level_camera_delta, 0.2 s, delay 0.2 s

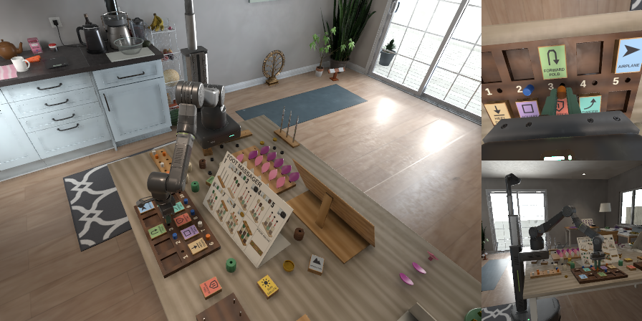R -291 974 738, 0 100 0, -54 0 84, 18. Base. Camera 1042, 2 65 76, 100 -3 0

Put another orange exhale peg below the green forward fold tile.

R499501502500500500482 B500500500
